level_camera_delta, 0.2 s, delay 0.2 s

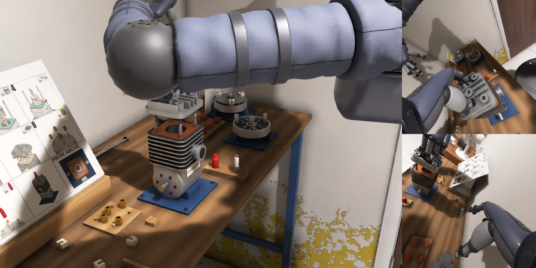R -114 288 1237, 0 100 0, -69 0 -73, 96, tips 15 -12 123, 24 104 125, 7 106 125, -10 40 66, -21 39 59. L -63 333 910, 0 100 1, -48 1 -88, 29, tips 16 -28 124, 24 -72 125, 6 -72 125, -10 -43 56, -22 -42 51. Base. Camera 1380, -1 42 91, 100 1 0

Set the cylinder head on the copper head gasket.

R501500500t500500500i500502499m500500500r500500500l500500500 L502513500501501501485t503467486i498517495m500516494r500501500l500500500 B500500500
